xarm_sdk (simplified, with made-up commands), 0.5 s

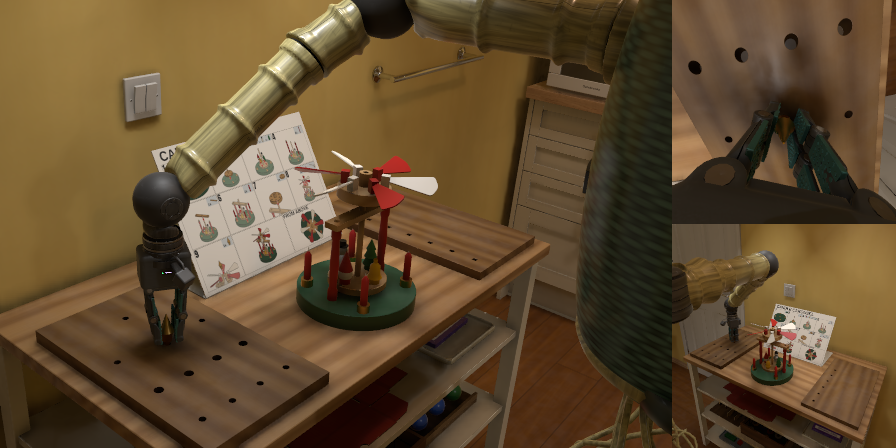R 812 12 58, 0 0 -100, 70 71 0, 22. Base. Camera 143 893 752, 36 -84 -41, -91 -41 6
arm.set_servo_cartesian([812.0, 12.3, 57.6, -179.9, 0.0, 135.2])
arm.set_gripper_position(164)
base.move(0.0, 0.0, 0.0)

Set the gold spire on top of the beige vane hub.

arm.set_servo_cartesian([803.8, -13.4, 154.0, -179.9, 0.0, 135.2])
arm.set_gripper_position(0)
